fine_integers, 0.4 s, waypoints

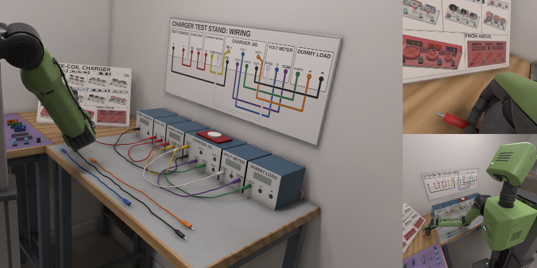R 544 -390 21, 27 12 -96, 42 -91 1, 0, tips 18 37 106, 19 53 108, 6 43 67, -10 40 60. Base. Camera -990 -116 536, 82 -49 -31, -48 -87 11
54433,-39042,2087,-29793,-6591,-4475,0,1804,3671,10557,1911,5293,10771,620,4336,6720,-952,3990,5955,0,0,0

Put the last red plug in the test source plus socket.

54808,-43236,4447,-29912,-233,-4892,0,1841,4003,10413,1947,4987,10555,620,4436,6520,-1053,4213,5775,-1,0,-3
